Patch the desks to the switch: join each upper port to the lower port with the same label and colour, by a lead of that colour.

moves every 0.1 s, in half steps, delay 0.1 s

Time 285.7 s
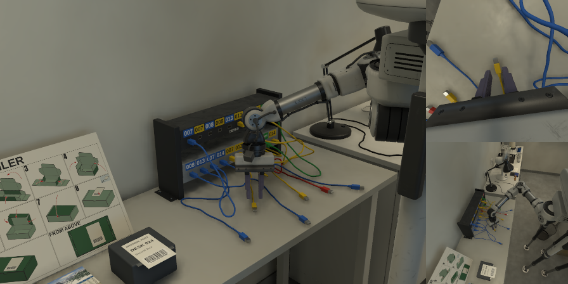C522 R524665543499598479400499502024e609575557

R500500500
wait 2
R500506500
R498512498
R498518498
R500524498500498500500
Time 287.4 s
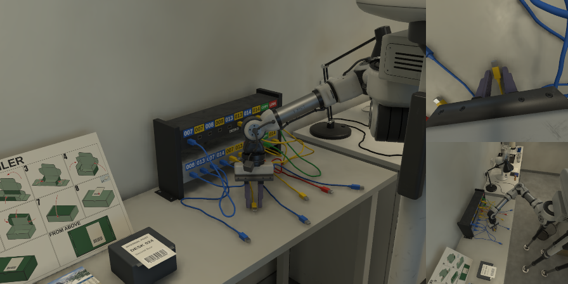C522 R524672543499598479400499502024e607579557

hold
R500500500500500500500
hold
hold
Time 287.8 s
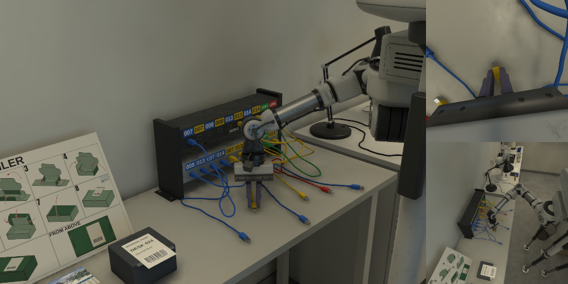C522 R524672543500598479400500502013e607579558

hold
R500488502
R502470502
R505442505
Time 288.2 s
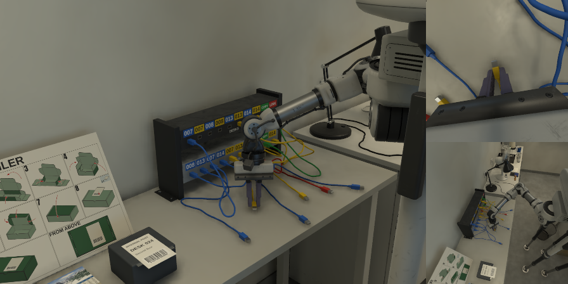C522 R524669543500598479400500502013e607577557

R507412507
R510392512500496500500e529448491
R513386516500488500500e529448489
R513404518500472500500e512450490
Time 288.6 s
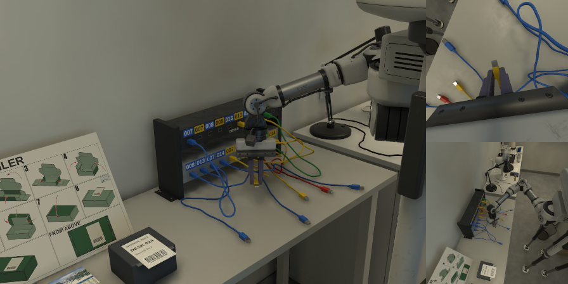C522 R526647546500598480400499498013e613566556

R511432514500452498500e497470496
R508454509498438498500e484484501
R505464507500434498500e482490503
R505470507500436500500e486492502
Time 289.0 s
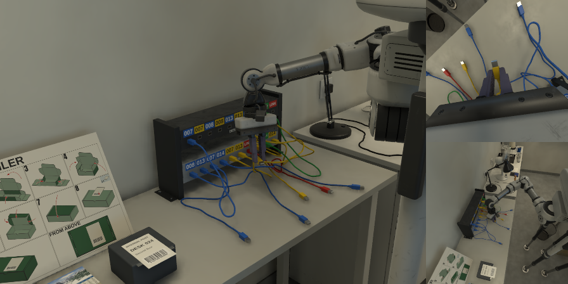C522 R528635549509598481410500457013e611561555

R504470510500436500500
R504470510500434500500
R504470510500434500500
R504470510500436500500
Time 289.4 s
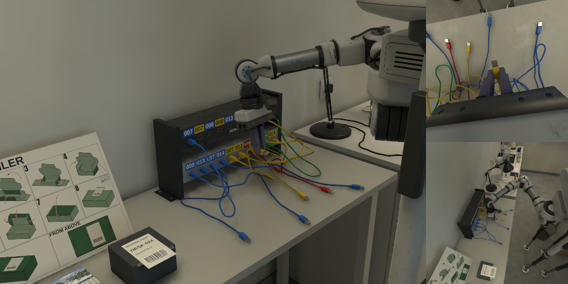C522 R529629551516598487440500420013e608558555

R502470510500436500500
R498470511500434500500
R495470509500434500500
R493470509502436500500
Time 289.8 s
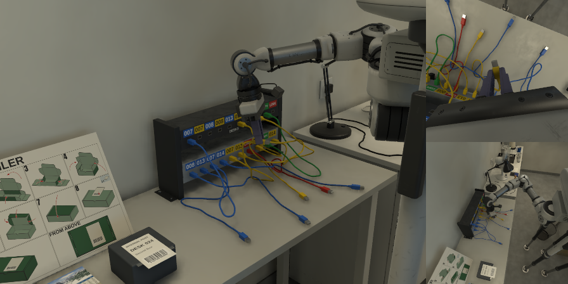C522 R529622553520598496485500401013e606556555

R492472510502436500500
R486474511500436500500
R481478507500434500500
R477482506500434500500
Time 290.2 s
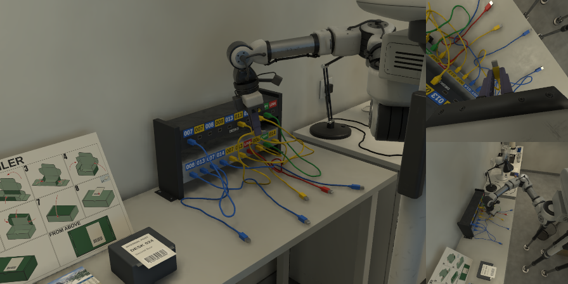C522 R526617555519598507533500406013e604554555

R472486505500436500500
R470490503500436500500
R468494502500434500500
R467498500500434500500
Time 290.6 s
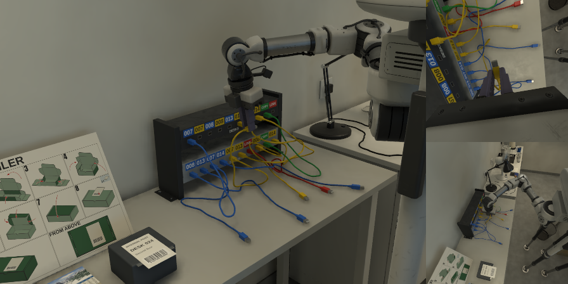C522 R520614556514598515573500432013e601554556

R467500500500436500500
R469502499500436500500
R469504499500434500500
R468508502500434500500e495520505
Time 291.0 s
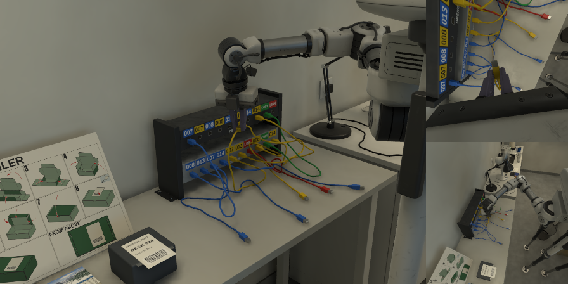C522 R513615556505598520597500475013e599556556

R470510501500436500500e495524505
R470512503500436500500
R472512503500436500500
R470516505500436500500
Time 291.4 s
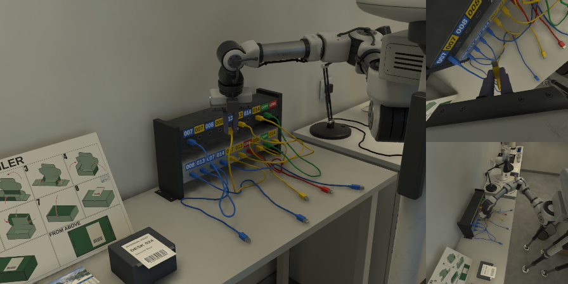C522 R506617556495598520597500522013e598560557

R471520507500434500500
R466528514500440500500
R459538523500454500500
R460536527500470500500
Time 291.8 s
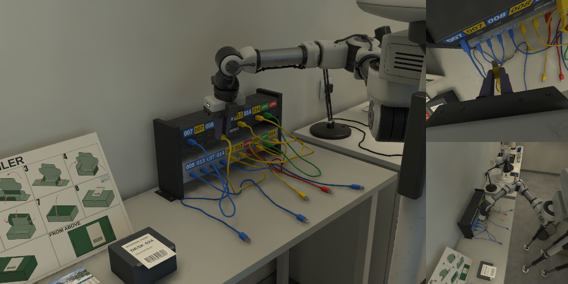C522 R499623559488598516579500561013e595566558

R466526528500486500500
R474514525
R481506521
R487502517
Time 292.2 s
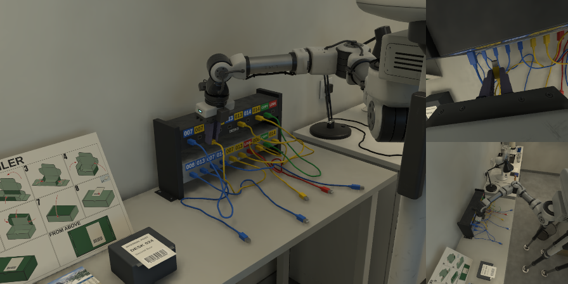C522 R493627565487598515575500566013e590568559

R490500512
R493500507
hold
hold
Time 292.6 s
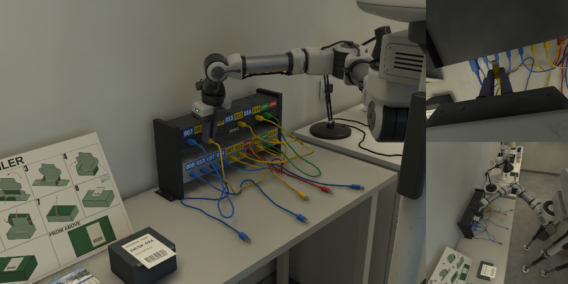C522 R491627566487598515575500566013e589568559

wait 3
R498500502500498500500
R495500507500496500500
R493500507500496500500
R495500507
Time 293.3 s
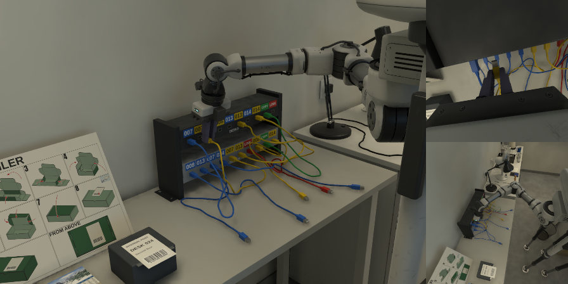C522 R491627567486598515574500567013e588568559

R495500505
R495500505
R495500505
R493500507
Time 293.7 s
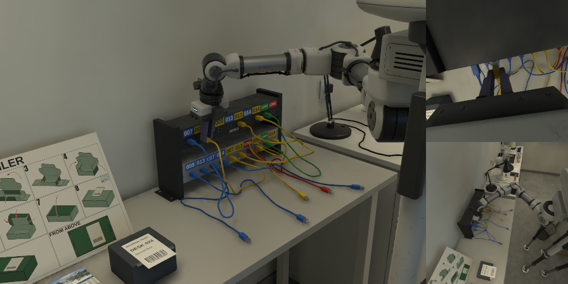C522 R490627568486598515574500567013e587569559

R493500507
R495500507
R495498507
R497498505
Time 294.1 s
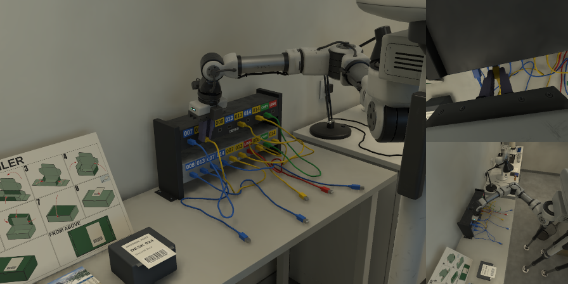C522 R489627570487598515574500567013e586569558

hold
hold
R492498510
R487498517
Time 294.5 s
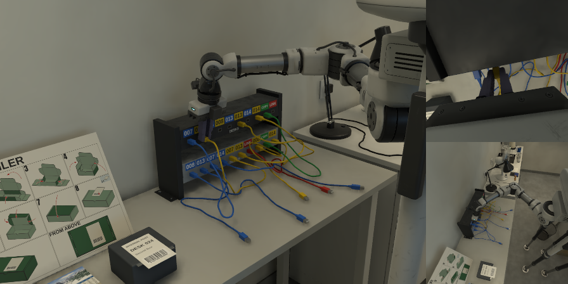C522 R488627570487598514574500567013e585569558

R483498519
R481498521
R485498519
hold
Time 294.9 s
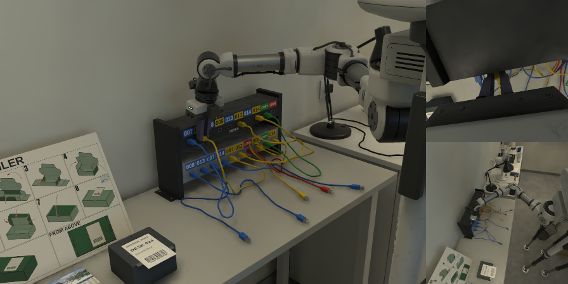C522 R487627571489598513574500567013e583569558

hold
R492500510
R497500505
R500500502
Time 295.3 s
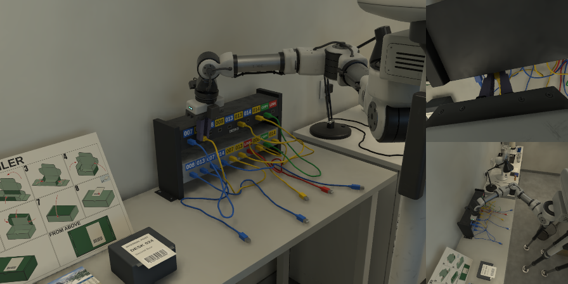C522 R487627571488598514574500567013e584569558

R502498500
hold
hold
R502498500500500502511
hold
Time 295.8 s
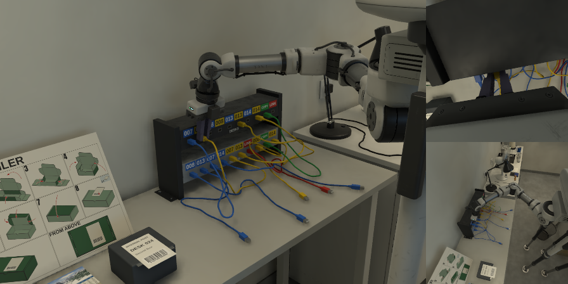C522 R487627571486598515574500567013e585569558

R502498500500500500500
hold
R500498498
R503486493
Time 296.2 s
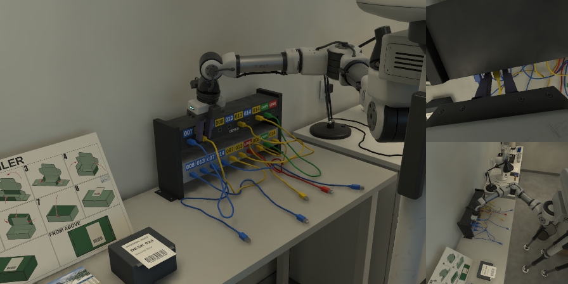C522 R487627571486598515574500567024e585569558

R512470486
R529454467500506500500
R544446450500514500500e538472497
R551454444500532500500
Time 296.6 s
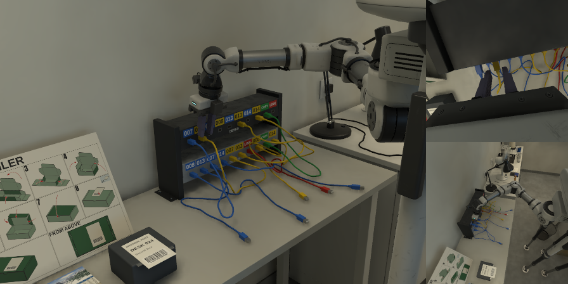C522 R493618564487598516577500564024e591564558

R550468447500550500500
R542480452500560500500
R538486459498562500500
R536490461498564498500
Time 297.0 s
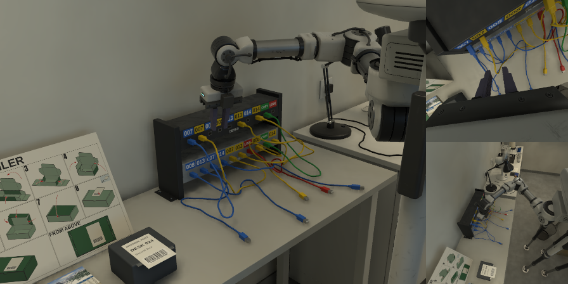C522 R502613555492598520594500533024e595557557

R536492459498564498500
R533494458500562500500
R533496458500564500500
R531498454500564500500
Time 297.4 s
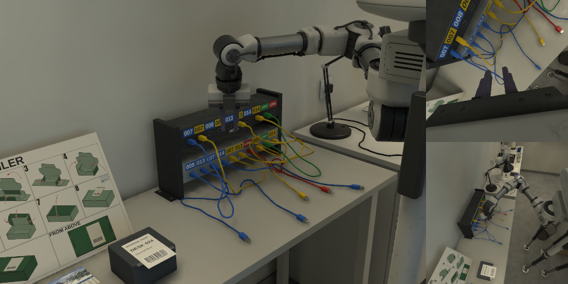C522 R509612546502598521599501487024e595552556

R526502453500562500500
R520504452498562500500
R515504449498564500500
R511506447500564500500
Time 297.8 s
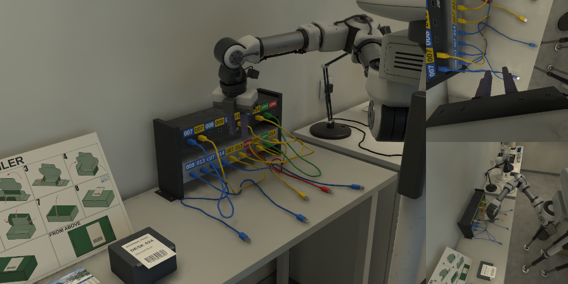C522 R514612536511598517582500443024e592549555

R507508446500564500500
R503510447498564500500
R501512447498562500500
R497516448500562500500
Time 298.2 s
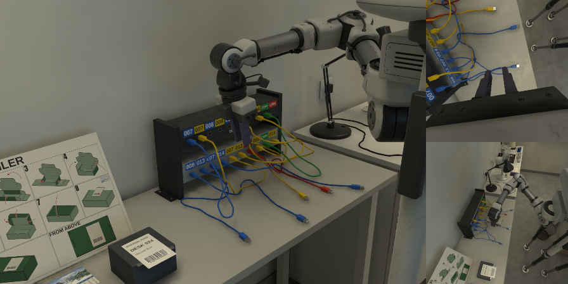C522 R516614524518598510547500412024e587546554

R497520450500564500500
R496526452500564500500
R495532458498564500500
R495538462498562500500
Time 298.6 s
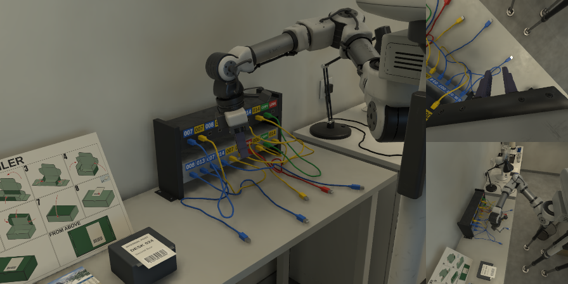C522 R515619514521598501501501400024e581546553

R496542468500562500500e490516504
R498546474500564500500
R497550482500564502500
R498552488500562502500
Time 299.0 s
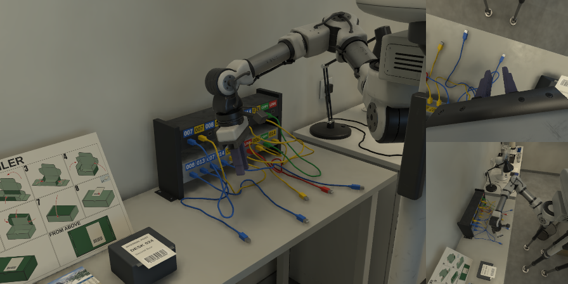C522 R514628507519598491455500410024e580549554

R498554490500562500500
R499562492500560500500
R499574494500554502500
R499586496500536502500
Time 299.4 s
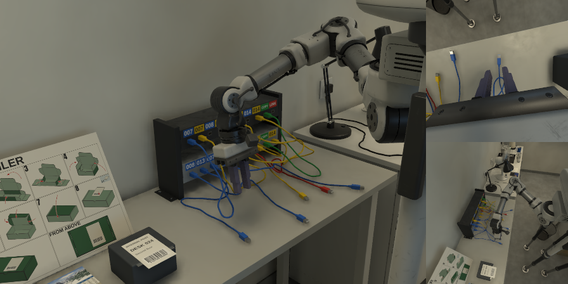C522 R514641505513598484421501439024e580553555

R500590500500514500500
R500576500
R500554500
R500536500
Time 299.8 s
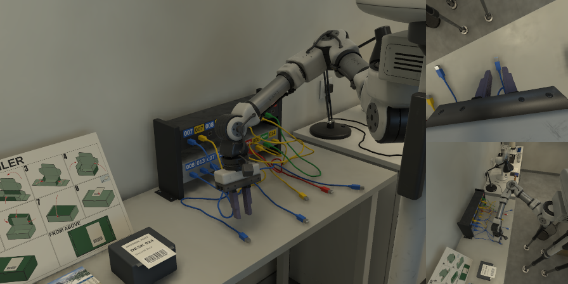C522 R514658505511598482415500448024e576562557

R500528502
R500522502
R500514500
R500506500
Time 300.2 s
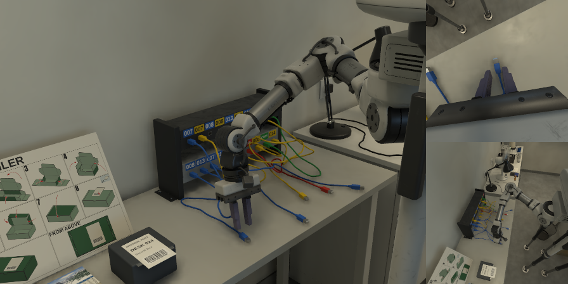C522 R514664505511598482415500448024e575565557

R500502500
hold
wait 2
R500504500
R500510500
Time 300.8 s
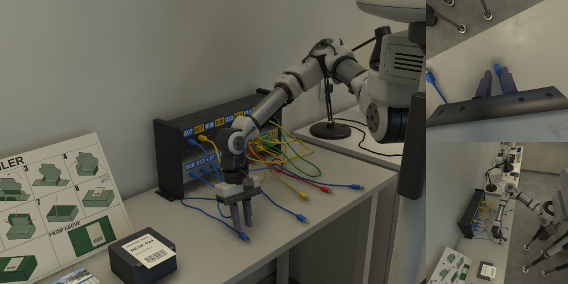C522 R514665505511598483415500448024e575565557

R500518500
R500524500
R500524500
R500518500
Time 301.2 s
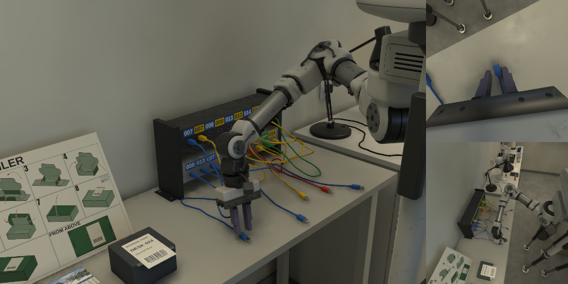C522 R514669505511598483415500448024e574568557

R500512500
R500510500
hold
hold
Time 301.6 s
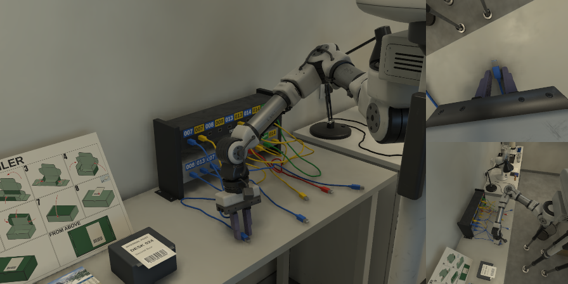C522 R514672505511598483415500448024e573569557

hold
hold
hold
R500500500500500500476
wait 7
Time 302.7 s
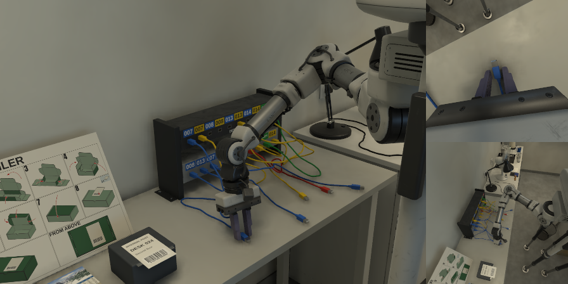C522 R514672505511598483415500448013e573569557

hold
hold
R500488502
R499468504
R496442511
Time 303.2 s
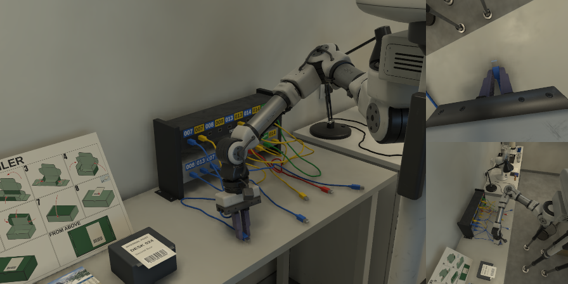C522 R514670505511598482415500448013e574567557

R493414517e528456499
R492394526498498500500
R490386536498492500500
R490398538500476500500
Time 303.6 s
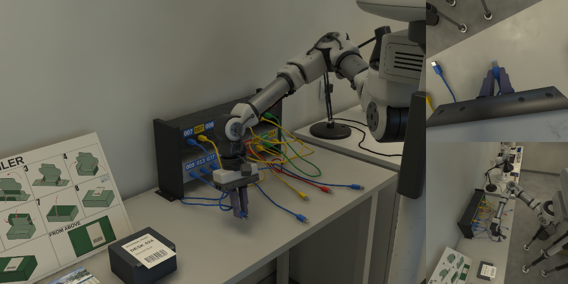C522 R513651510511598482415500447013e581556556

R492420536500454498500
R495440531500440498500
R497452531500436500500
R499458531500434500500
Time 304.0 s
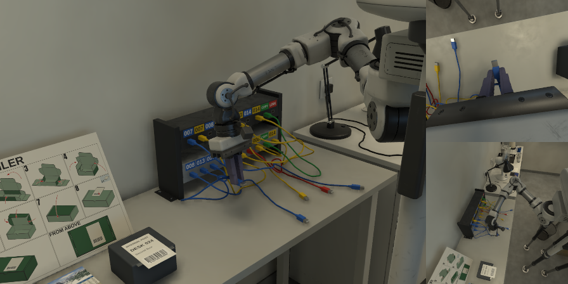C522 R511634517516598487439500421013e582550555

R502460532500434500500
R504460534502436500500
R508462537502436500500
R512466536500434500500
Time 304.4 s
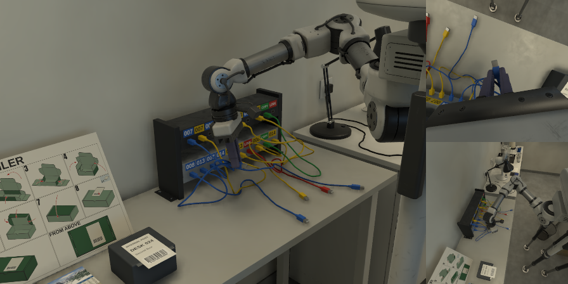C522 R512624525520598498489500401013e584548554

R517468538500434500500
R521472539500434500500
R524476543502436500500
R524480543500436500500
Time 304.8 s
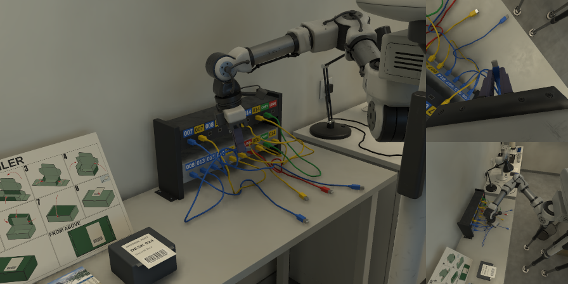C522 R516619533519598506532500405013e591547554

R526484542500434498500
R526488544502434498500
R524490547502436500500
R521492549500436500500
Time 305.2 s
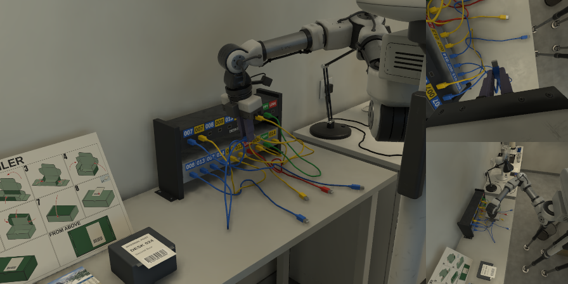C522 R521615542514598515572500431013e601548554

R519496550500436500500
R515498550500436500500
R513502553500434500500
R509504553500434500500
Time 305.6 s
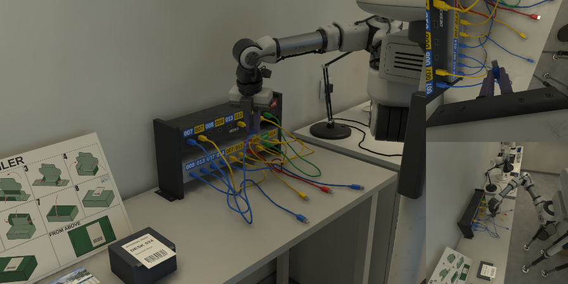C522 R525615553505598520596500472013e612552553

R507506552502436500500
R503508550502436500500
R501512551500434498500
R495518554500434498500
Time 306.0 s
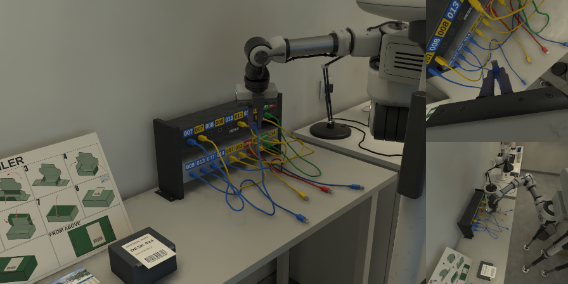C522 R526616564495598520598500521013e619557552

R489524555500436500500
R481532556500444500500
R474540559502460500500e478544514
R469538554502476500500e472534513
